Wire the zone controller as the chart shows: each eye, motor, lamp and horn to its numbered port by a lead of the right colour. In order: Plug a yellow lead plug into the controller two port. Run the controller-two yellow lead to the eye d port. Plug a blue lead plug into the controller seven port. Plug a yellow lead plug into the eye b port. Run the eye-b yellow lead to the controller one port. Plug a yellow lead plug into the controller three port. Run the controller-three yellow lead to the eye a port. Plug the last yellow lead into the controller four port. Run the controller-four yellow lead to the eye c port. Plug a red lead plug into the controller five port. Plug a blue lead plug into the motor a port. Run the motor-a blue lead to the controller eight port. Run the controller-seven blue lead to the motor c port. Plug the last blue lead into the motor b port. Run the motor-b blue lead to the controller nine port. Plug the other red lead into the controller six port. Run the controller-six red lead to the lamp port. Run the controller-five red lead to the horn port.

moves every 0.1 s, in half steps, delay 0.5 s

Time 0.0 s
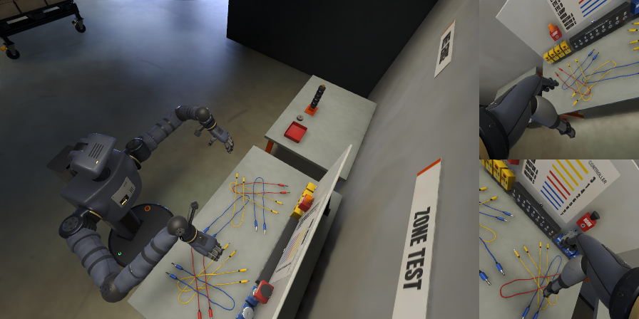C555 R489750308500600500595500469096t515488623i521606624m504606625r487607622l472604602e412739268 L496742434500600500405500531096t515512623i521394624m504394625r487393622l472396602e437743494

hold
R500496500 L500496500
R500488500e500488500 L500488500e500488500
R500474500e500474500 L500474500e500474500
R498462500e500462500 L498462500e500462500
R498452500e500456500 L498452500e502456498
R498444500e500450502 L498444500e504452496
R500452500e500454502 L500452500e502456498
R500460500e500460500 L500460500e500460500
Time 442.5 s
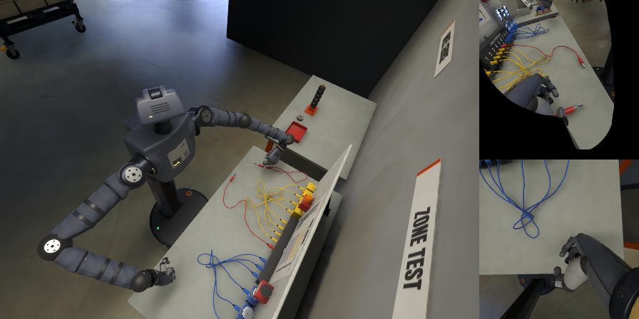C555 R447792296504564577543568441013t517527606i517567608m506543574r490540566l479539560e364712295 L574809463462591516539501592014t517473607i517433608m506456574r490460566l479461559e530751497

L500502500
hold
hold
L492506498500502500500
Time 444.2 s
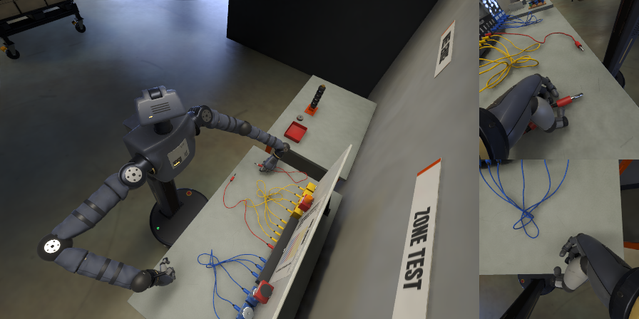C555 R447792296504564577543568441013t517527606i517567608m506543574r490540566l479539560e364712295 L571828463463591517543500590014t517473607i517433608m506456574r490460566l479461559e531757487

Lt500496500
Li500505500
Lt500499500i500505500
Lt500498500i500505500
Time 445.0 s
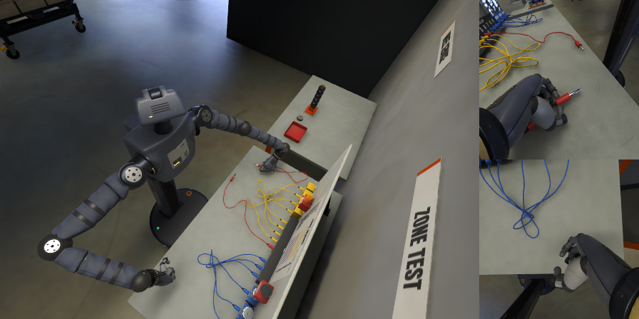C555 R447792296504564577543568441013t517527606i517567608m506543574r490540566l479539560e364712295 L571828463463591517543500590006t517469607i518439608m506456574r490460566l479461559e531757487

Lm500500497r500500497
Lm500500497r500500497l501499498
Lm500500497l500500498
Lm500500497r500500497l500500498
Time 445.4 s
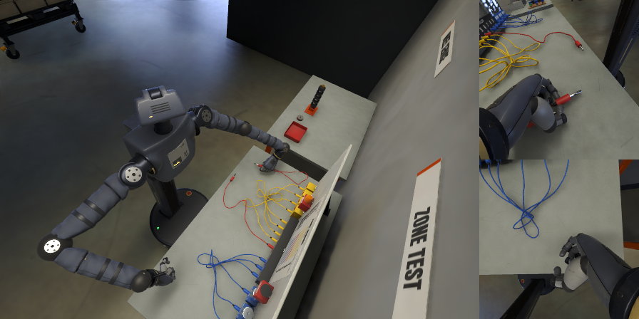C555 R447792296504564577543568441013t517527606i517567608m506543574r490540566l479539560e364712295 L571828463463591517543500590004t517468606i518441608m506456573r490460565l479461558e531757487

hold
Lm500500497r500499497l500499498
L499496502
L499490502m500500497r500499498l500499498
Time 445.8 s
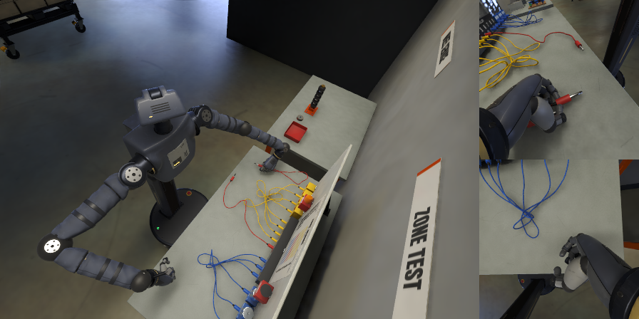C555 R447792296504564577543568441013t517527606i517567608m506543574r490540566l479539560e364712295 L571828463463591517543500590003t517467606i518442608m506456569r490460561l479460556e531757487

L500478504
L497462510500496500500
L495446522501490503500m500499499r499499499l500499499
L491432536502482505500
L492422548502476505500
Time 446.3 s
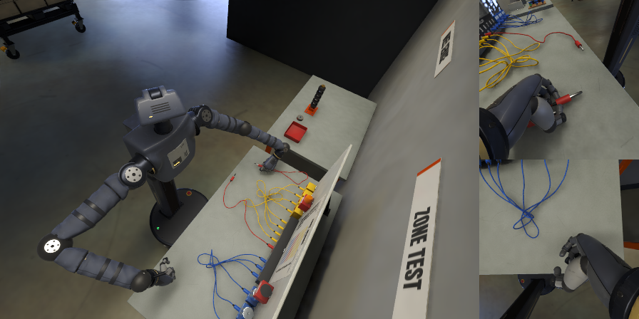C555 R447792296504564577543568441013t517527606i517567608m506543574r490540566l479539560e364712295 L571828463463591517543500590003t517467606i518442608m506456565r490459558l479460553e531757487

L488414555502472508500r500498499e474454580
L488406551501470510500
L491400541500470512500
L495396529500472512500
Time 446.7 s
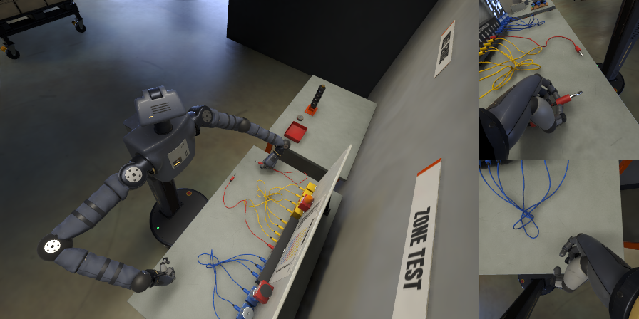C555 R447792296504564577543568441013t517527606i517567608m506543574r490540566l479539560e364712295 L570821465462591517540500592003t517467606i518442608m506456563r490459557l478459552e529756494

L496392520500472512500
L496390516500472512500
L496390516499474513500
L497388514499474513500e486420533
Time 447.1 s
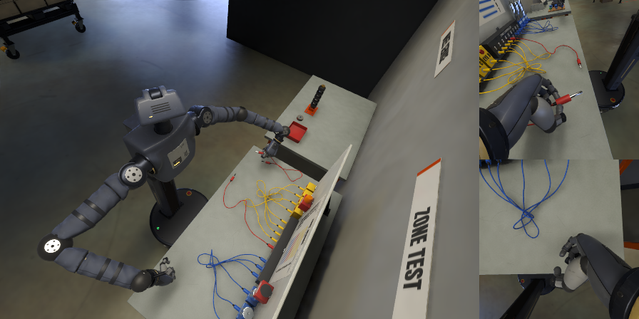C555 R447792296504564577543568441013t517527606i517567608m506543574r490540566l479539560e364712295 L568802475455589510521499598003t517467606i518442608m506455563r490457556l478458551e524747510

L498388512498472512500
L502386505498470512500
L506384497497470514500e491378509
L512380486494468515500e489424503
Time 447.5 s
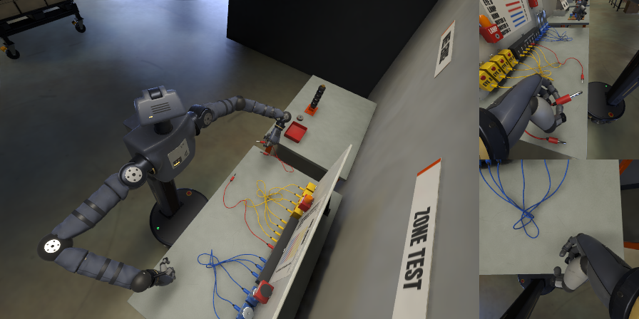C555 R447792296504564577543568441013t517527606i517567608m506543574r490540566l479539560e364712295 L567779480447585500500500600003t517467606i518442608m506455563r490457556l478458551e520734521

L519380478494466515500e489464503
L521380475494466515500e495478502
L522378473491466516500e496486500
L523376471490466515500e499486497
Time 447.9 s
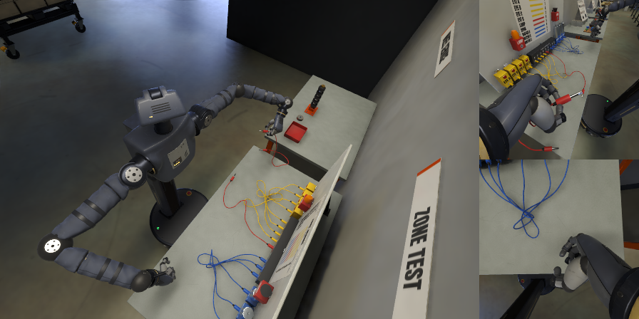C555 R447792296504564577543568441013t517527606i517567608m506543574r490540566l479539560e364712295 L566755482441580488480500598003t517467606i518442608m506455563r490457556l478458551e516712527

L522376469490466515500e500488496
L521376470491464513500e505488496
L521378470489464512500e506480494
L521376470486466513500e503468490
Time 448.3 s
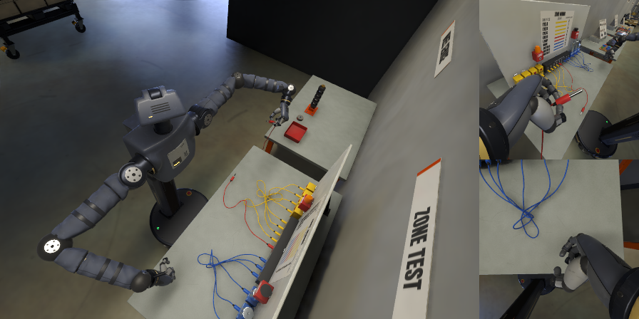C555 R447792296504564577543568441013t517527606i517567608m506543574r490540566l479539560e364712295 L570729477438572471457500590003t517467606i518442608m506455563r490457556l478458551e514700527

L521376470487466511500e502462488
L521378470487466511500e499458486
L521384470486466508500e502462485
L520388472486468508500e502464483
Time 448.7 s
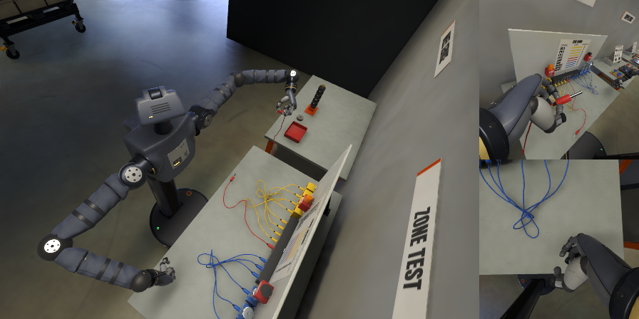C555 R447792296504564577543568441013t517527606i517567608m506543574r490540566l479539560e364712295 L574702470441563450436500577003t517467606i518442608m506455563r490457556l478458551e515697527

L519396474487470507500e501462482
L518402476487472507500e497458480
L515404476486472504500e490452481
L514406475486472504500e487446479
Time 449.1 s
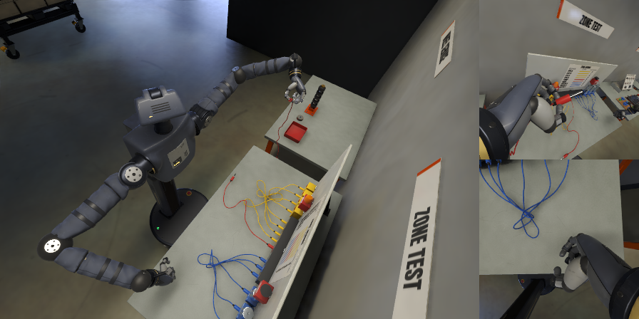C555 R447792296504564577543568441013t517527606i517567608m506543574r490540566l479539560e364712295 L579676463451553431419500558003t517467606i518442608m506455563r490457556l478458551e515689524

L513410477487474502500
L505420478489478503500
L495436481492482502500
L480456482495488502500
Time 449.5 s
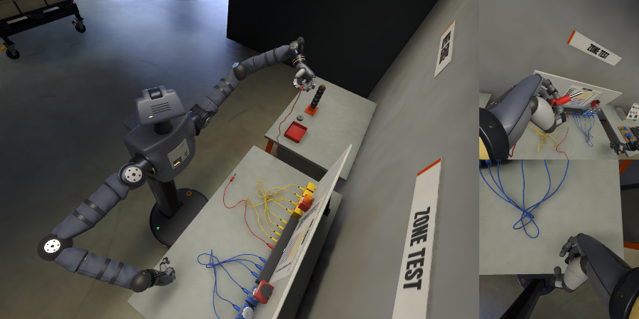C555 R447792296504564577543568441013t517527606i517567608m506543574r490540566l479539560e364712295 L584653457465544417408500539003t517467606i518442608m506455563r490457556l478458551e515680520

L465478485496494500500
L453492486
L448500487500502500500
L446502486
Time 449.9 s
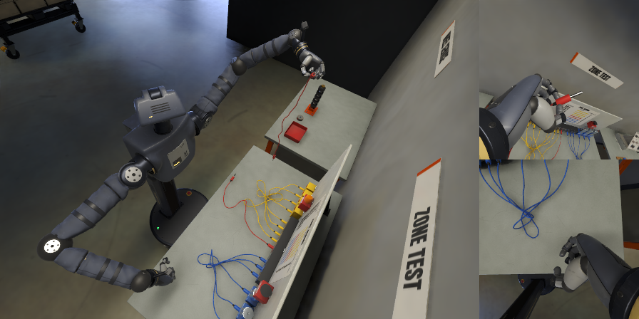C555 R447792296504564577543568441013t517527606i517567608m506543574r490540566l479539560e364712295 L587633451480536409402500522003t517467606i518442608m506455563r490457556l478458551e513669515

L447504484500504500500
L447502484500504500500
L446504486
L446502486503504499500
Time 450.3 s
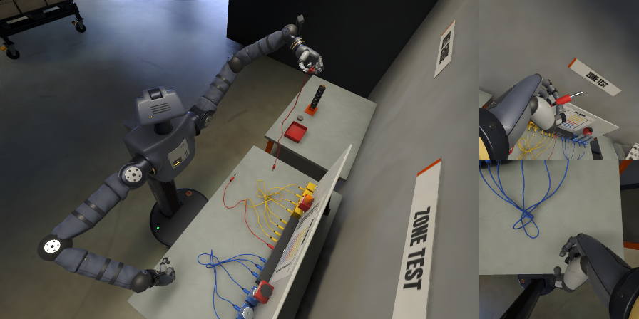C555 R447792296504564577543568441013t517527606i517567608m506543574r490540566l479539560e364712295 L581627448485533407401500516003t517467606i518442608m506455563r490457556l478458551e508668517

L446502486
L446502486500504500500
L446504486500504500500
L447506484
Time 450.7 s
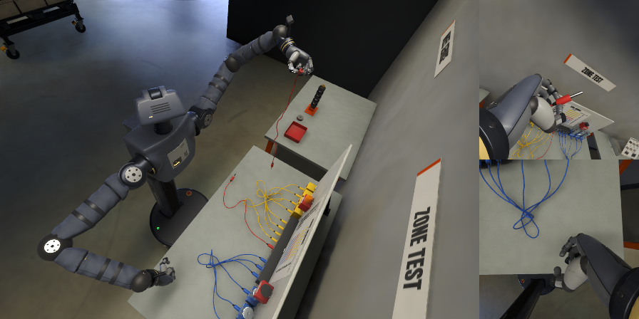C555 R447792296504564577543568441013t517527606i517567608m506543574r490540566l479539560e364712295 L569628444483532407402500518003t517467606i518442608m506455563r490457556l478458551e504671522

L450512486503504499500
L456526489504504500500
L466548491507502499500t502489495
L481572494511502497500
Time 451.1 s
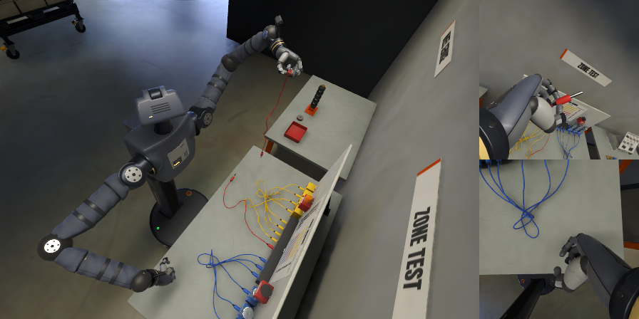C555 R447792296504564577543568441013t517527606i517567608m506543574r490540566l479539560e364712295 L557628442482533407402500520003t517467606i518442608m506455563r490457556l478458551e501674526

L496596495514502496500
L508610493515502497500
L521616487515502497500
L535614478515504497500
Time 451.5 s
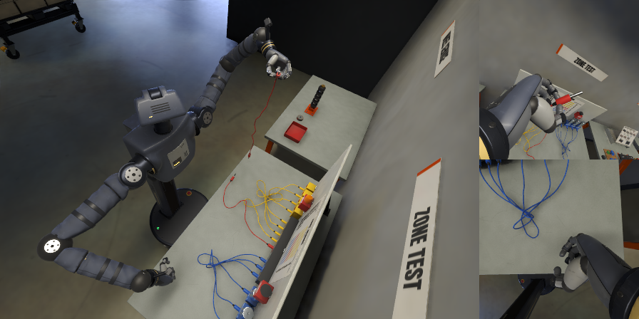C555 R447792296504564577543568441013t517527606i517567608m506543574r490540566l479539560e364712295 L547632439479534408402500522003t517467606i518442608m506455563r490457556l478458551e499678529

L547612469518508496500
L552610465518508496500
L554608464516508495500e541562475
L553608463514506496500e530550475
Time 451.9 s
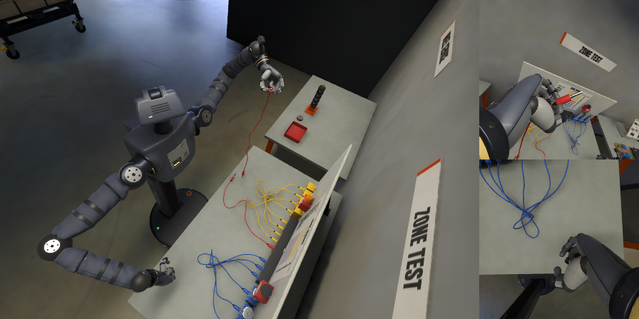C555 R447792296504564577543568441013t517527606i517567608m506543574r490540566l479539560e364712295 L545651437480543412403501523003t517467606i518442608m506455563r490457556l478458551e505693532

L551606462514506496500e522540480
L542606457514504499500e526544473
L528598445515502502500e537546461
L513596432516500504500
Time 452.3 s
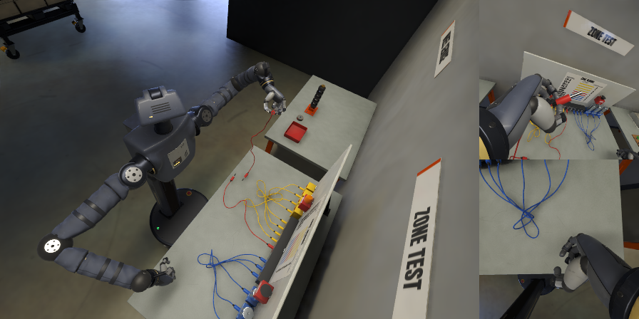C555 R447792296504564577543568441013t517527606i517567608m506543574r490540566l479539560e364712295 L554675432477553419404500527003t517467606i518442608m506455563r490457556l478458551e516709528

L495592422516498509500
L483590415515496510500
L479588413514494512500
L478588412513492514500
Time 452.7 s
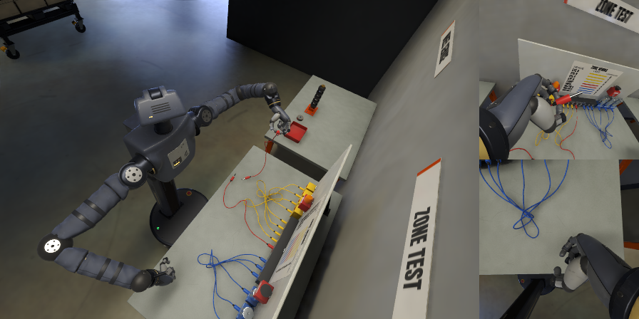C555 R447792296504564577543568441013t517527606i517567608m506543574r490540566l479539560e364712295 L564699424474562426405499532003t517467606i518442608m506455563r490457556l478458551e522720522

L478586412513492514500
L481570428512494511500
L489536462
hold
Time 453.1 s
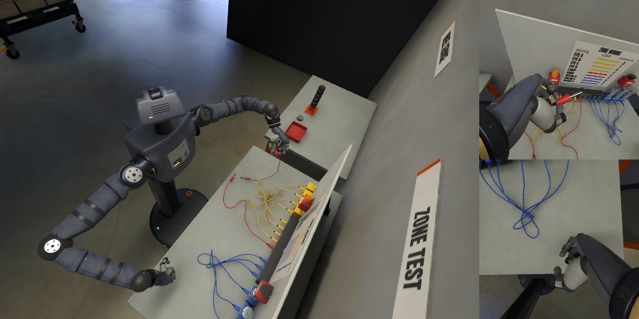C555 R447792296504564577543568441013t517527606i517567608m506543574r490540566l479539560e363712295 L564719408471568433405490531003t517467606i518442608m506455563r490457556l478458551e531730511

hold
hold
hold
L494538462505496507500
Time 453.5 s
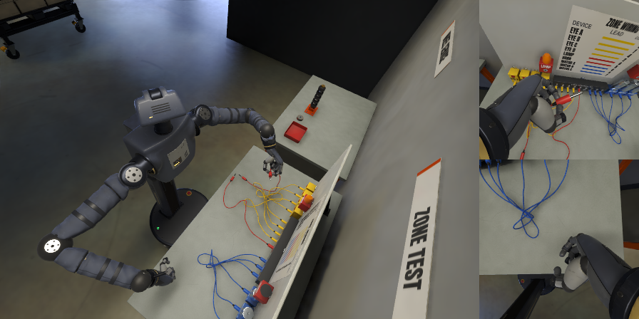C555 R447792296504564577543568441013t517527606i517567608m506543574r490540566l479539560e363712295 L560737390467571438406478525003t517467606i518442608m506455563r490457556l478458551e538739495

L483574427511492513500
L477590410513488518500
L478588412511482517500
L478588419509472521500
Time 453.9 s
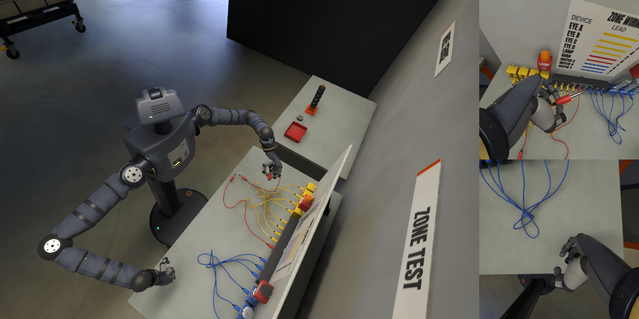C555 R447792296504564577543568441013t517527606i517567608m506543574r490540566l479539560e363712295 L559738389467572438406478524003t517467606i518442608m506455563r490457556l478458551e538740494

L479586427508462523500
L480586429505456523500
L480586429503452524500
L480588429499450527500
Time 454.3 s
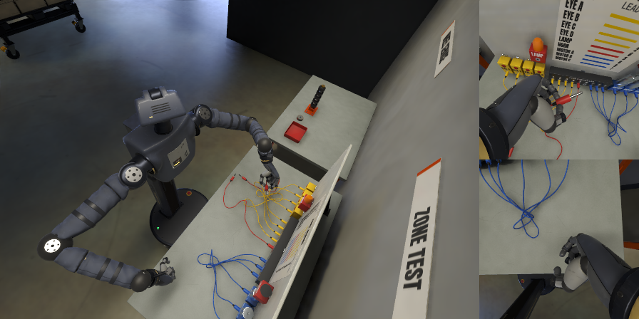C555 R447792296504564577543568441013t517527606i517567608m506543574r490540566l479539560e363712295 L556750377464572441407468518003t517467606i518442608m506455563r490457556l478458551e540746481

L480586429497450526500
L480586429495450525500e453540428
L480586429493450526500e449536431
L481586430489450524500e445534435
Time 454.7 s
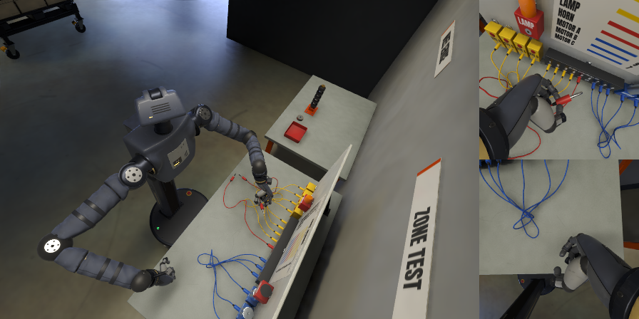C555 R447792296504564577543568441013t517527606i517567608m506543574r490540566l479539560e363712295 L552769360468570436412453493003t517467606i518442608m506455563r490457556l478458551e538756463

L485584432488452521500e444532437
L497576439489460517500e452520442
L509568446491468513500e464508446
L524554456493480508500
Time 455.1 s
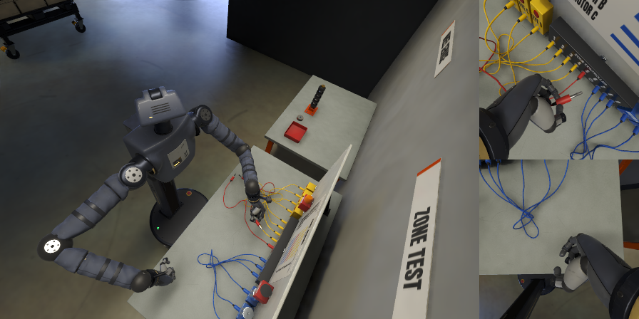C555 R447792296504564577543568441013t517527606i517567608m506543574r490540566l479539560e363712295 L548787345480564426431437465003t517467606i518442608m506455563r490457556l478458551e529766447

L535540465496490503500
L539526476
L532518483
L521508491
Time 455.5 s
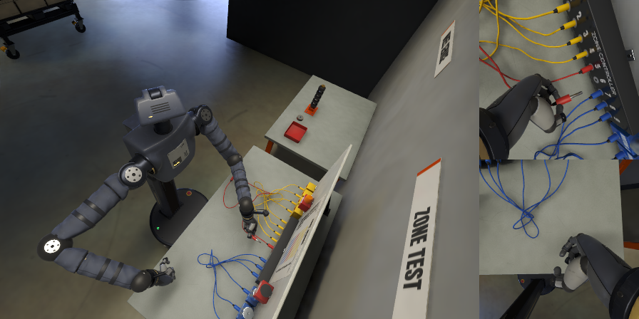C555 R447792296504564577543568441013t517527606i517567608m506543574r490540566l479539560e364712295 L546805330497556417457424451003t517467606i518442608m506455563r490457556l478458551e518772434

L512502495e512486495
hold
hold
hold
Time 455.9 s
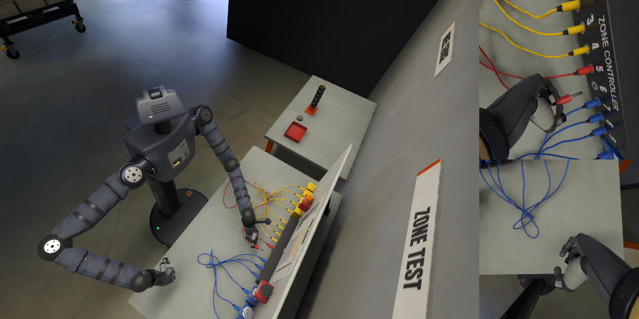C555 R447792296504564577543568441013t517527606i517567608m506543574r490540566l479539560e364712295 L552815321503553416465421449003t517467606i518442608m506455563r490457556l478458551e515769424

hold
hold
hold
hold
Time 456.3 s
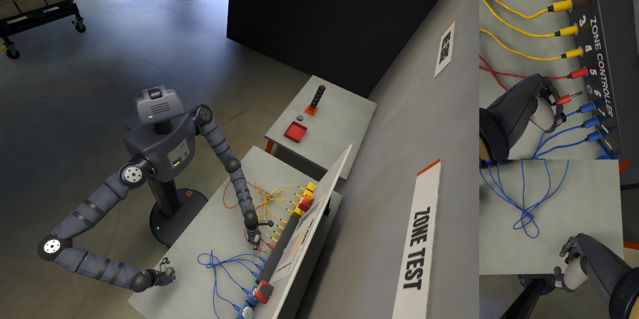C555 R447792296504564577543568441013t517527606i517567608m506543574r490540566l479539560e364712295 L555816320503553415464422449003t517467606i518442608m506455563r490457556l478458551e516767422

L504498500501504503500
L510496499503508506500
L515492497504510509500
L518492496506512510500e519468483
L516494495505508507500e519468483
L515496494503504504500e514474487
L510498494e508482490
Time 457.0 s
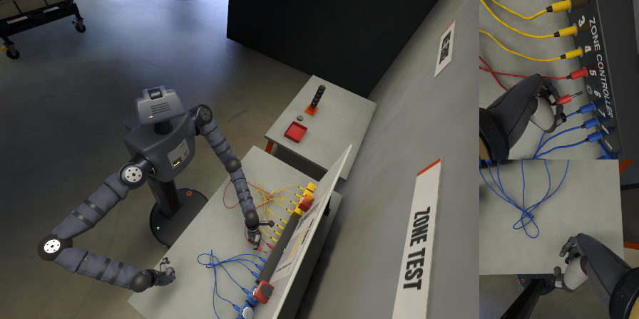C555 R447792296504564577543568441013t517527606i517567608m506543574r490540566l479539560e364712295 L555816320501554416464421450003t517467606i518442608m506455563r490457556l478458551e517767422

L509498496e506486494
Le502492496
hold
hold
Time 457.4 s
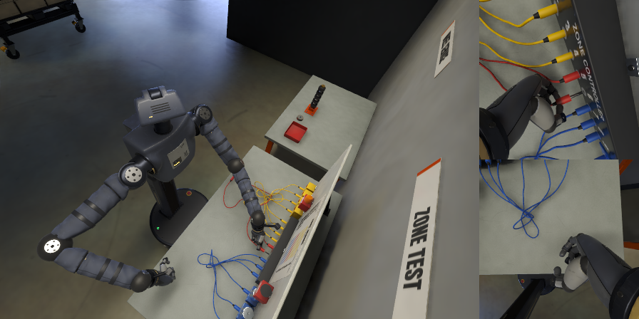C555 R447792296504564577543568441013t517527606i517567608m506543574r490540566l479539560e364712295 L558814319492556418466421449003t517467606i518442608m506455563r490457556l478458551e520761419

hold
hold
hold
L501498498497494496500t503483491i504516490
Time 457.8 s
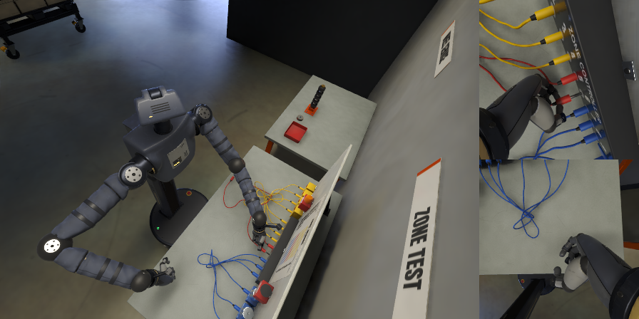C555 R447792296504564577543568441013t517527606i517567608m506543574r490540566l479539560e364712295 L559814319492556418466421449003t517466606i518442608m506455563r490457556l478458551e521758417

L502498496497488494500t503482490i504518489e503502506
L503498495497486494500
L508498493497488494500t503482490e504492497
L513498489e504486489
L518498487e502478483
L518496485e499476477
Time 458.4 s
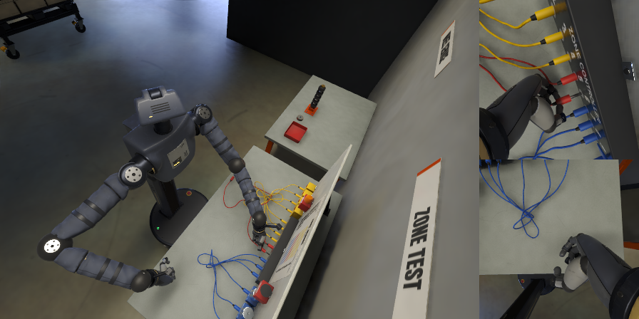C555 R447792296504564577543568441013t517527606i517567608m506543574r490540566l479539560e364712295 L560814319494556417467421449003t517466606i518442608m506455563r490457556l478458551e521759418

L521492482498500499500e499472472
L522494480e499472470
L523492479e495470468
L525492480e493470467
